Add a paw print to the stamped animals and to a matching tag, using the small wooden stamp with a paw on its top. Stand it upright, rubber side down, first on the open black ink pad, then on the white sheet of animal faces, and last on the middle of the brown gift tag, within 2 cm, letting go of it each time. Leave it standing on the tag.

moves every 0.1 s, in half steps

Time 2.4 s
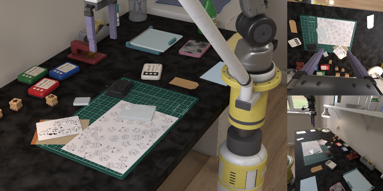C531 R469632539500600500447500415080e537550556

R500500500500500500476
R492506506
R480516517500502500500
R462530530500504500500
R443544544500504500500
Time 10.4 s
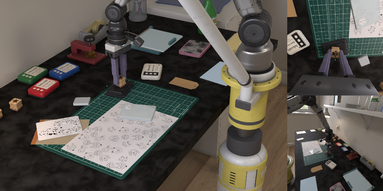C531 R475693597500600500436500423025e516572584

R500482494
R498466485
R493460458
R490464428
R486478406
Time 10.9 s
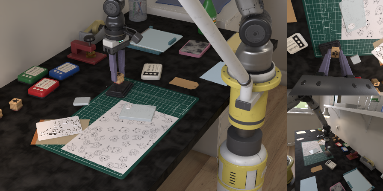C531 R473685588500600500436500423025e519567577

R484492397
R485500395
R485500395
R485500395
R484502397
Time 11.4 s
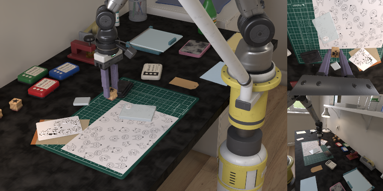C531 R469684559500600501436500423025e517567562

R486506400
R485512404
R489530424
R494542450
R495542476
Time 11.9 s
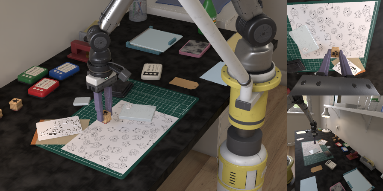C531 R466690537500600500436500423025e513573549

R497532491
R501518498
hold
hold
hold
R500506500
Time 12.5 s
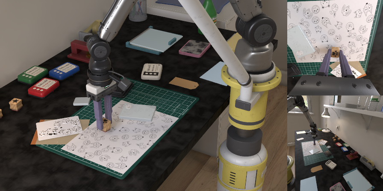C531 R465695536500600500436500423025e510576548

R500514500
R500516500
R500512500
R500504500
R500498500500500500540
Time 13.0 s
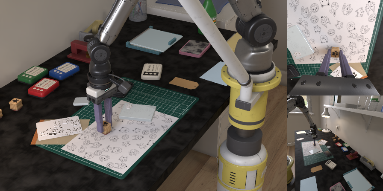C531 R465697536500600500436500423025e509577548

R500498500500500500540
R500502500500500500540
R500500500500500500526
hold
hold
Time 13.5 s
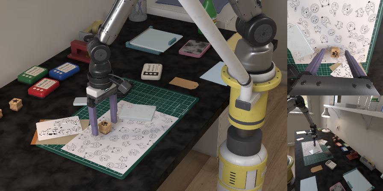C531 R466697536500600500436500423068e509577548

hold
hold
R500500500500500500460
R500500500500500500460
R500500500500500500460
R500500500500500500460
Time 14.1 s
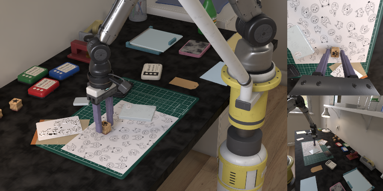C531 R465697536500600500436500423035e510577548

R500500500500500500465
hold
R500490500
R501472502
R514456517
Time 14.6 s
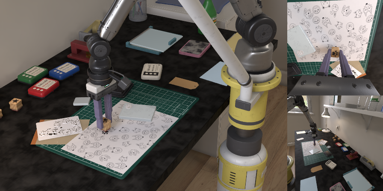C531 R466693537500600500436500423025e511575548

R535446537
R550454556
R563476571
R569494577
R573500578
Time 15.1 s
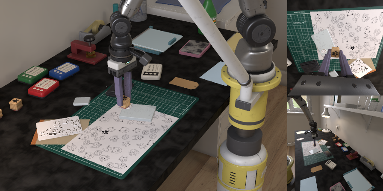C531 R480685552500600500436500423025e523564558

R572500580
R571500579
R571502577
R571500579
R571500579e532482541
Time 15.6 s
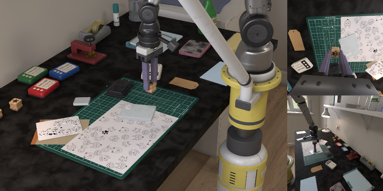C531 R501685575500600499436499423025e534558570

R571500579
R571500579
R571500579
R569502579
R569506577
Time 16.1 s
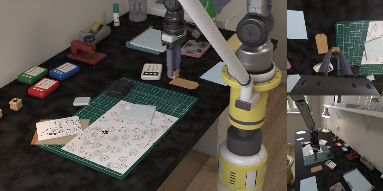C531 R521686596499600499436499423025e544555581

R561520568
R544536550
R526542533
R512538516
R503524505
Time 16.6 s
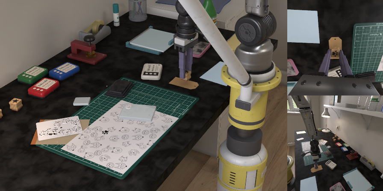C531 R529694605500600500436500423025e544561593

R499510502
hold
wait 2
R500508500
R500514500
R500516500
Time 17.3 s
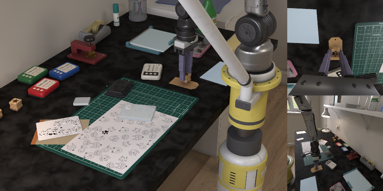C531 R529697606500600500436500423025e542563594

R500512500
R500504500
R500500500500500500531
hold
hold
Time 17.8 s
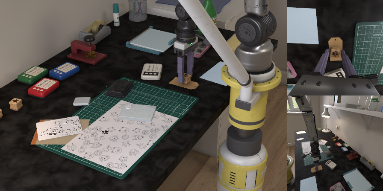C531 R529698606500600500436500423046e541564595

hold
R500498500
hold
hold
hold
R500482500
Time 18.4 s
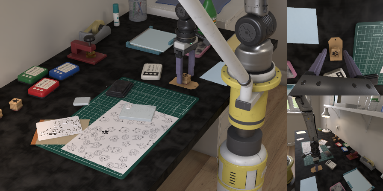C531 R529697606500600500436500423056e541563595

R500460500
R500434500
R500414500
R500406500
R500408500
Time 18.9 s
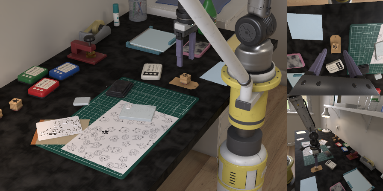C531 R529679606500600500436500423056e555552583

R501428498
R500454500
R500478500
hold
hold
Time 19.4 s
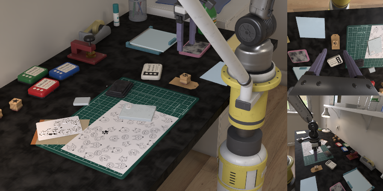C531 R529667606500600500436500423056e563547575

hold
hold
hold
hold
hold
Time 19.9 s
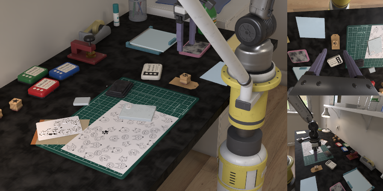C531 R529667606500600500436500423056e563547576

hold
hold
hold
hold
hold
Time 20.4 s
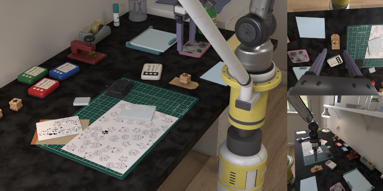C531 R529667606500600500436500423056e563547576

done
